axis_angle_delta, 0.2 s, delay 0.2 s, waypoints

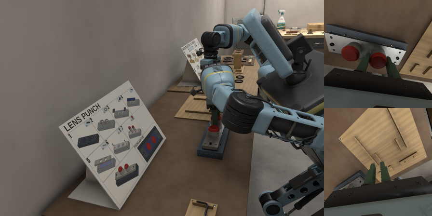R 399 -336 161, 0 0 -100, -68 -73 0, 15. L 416 -76 76, -8 3 -100, -34 -94 0, 44. Base. Camera 597 863 556, 4 -92 -40, -100 -2 -7

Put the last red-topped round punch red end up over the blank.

right position: 0.0 0.1 0.0; rotation: -0.15 0.34 -0.93 0.2
left position: -0.2 0.2 -0.2; rotation: -0.30 -0.95 -0.01 4.4; gripper: 3.4
base: 0.0 0.0 0.0
